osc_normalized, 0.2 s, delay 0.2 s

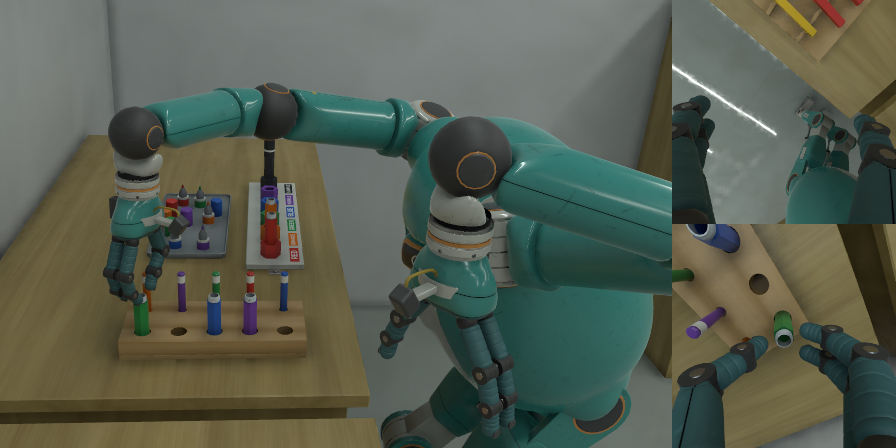R 587 112 110, 2 2 -100, 50 87 3, 28, tips 0 -23 146, 12 22 147, -12 22 146. L 239 498 215, 0 0 -100, 57 -82 0, 126, tips 0 75 145, 12 -74 147, -12 -74 147. Base. Camera 434 1098 653, -12 -91 -40, -99 11 5

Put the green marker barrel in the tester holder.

[0.000, 0.003, -0.036, 0.000, 0.000, 0.000, 0.72, 0.000, 0.038, 0.000, 0.000, -0.037, 0.000, 0.000, -0.030, 0.003, 0.000, 0.000, 0.000, 0.000, 0.000, 0.000, -1.00, 0.000, 0.000, 0.000, 0.000, 0.000, 0.000, 0.000, 0.000, 0.000, 0.000, 0.000, 0.000]
